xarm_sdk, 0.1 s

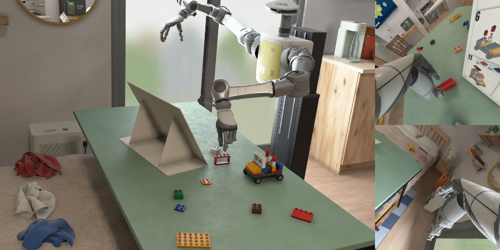R 510 -446 332, 0 0 -100, 100 0 0, 104, tips 9 -10 133, 25 112 135, 6 113 135, -11 113 131. L 665 585 78, 0 0 -100, -5 -100 0, 15, tips 15 -28 135, 17 -72 136, 7 -47 80, -11 -43 71. Base. Camera 1443 2004 749, -37 -86 -34, -92 38 6
right.set_servo_cartesian([509.7, -445.8, 331.8, 179.9, -0.2, 89.9])
right.set_gripper_position(850)
right.move_thumb(8.8, -10.0, 133.1)
right.move_index(24.9, 112.3, 134.9)
right.move_middle(6.5, 112.7, 135.3)
right.move_ring(-11.4, 113.1, 131.3)
left.set_servo_cartesian([664.6, 584.9, 78.1, -179.9, 0.0, -3.1])
left.set_gripper_position(124)
left.move_thumb(14.8, -28.2, 134.7)
left.move_index(16.7, -72.4, 135.8)
left.move_middle(6.7, -46.6, 80.2)
left.move_ring(-10.9, -43.4, 71.2)
base.move(0.0, 0.0, 0.0)

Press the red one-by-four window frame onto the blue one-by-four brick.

right.set_servo_cartesian([509.9, -445.4, 331.8, 180.0, -0.1, 89.9])
right.move_thumb(8.8, -9.9, 133.1)
right.move_index(24.9, 112.2, 134.9)
right.move_middle(6.5, 112.7, 135.4)
right.move_ring(-11.4, 113.0, 131.4)
left.set_servo_cartesian([666.9, 592.8, 59.2, -179.9, 0.0, -3.1])
left.set_gripper_position(122)
left.move_thumb(15.0, -27.6, 134.7)
left.move_index(16.6, -72.0, 135.8)
left.move_middle(6.8, -46.8, 80.0)
left.move_ring(-10.9, -43.2, 70.5)
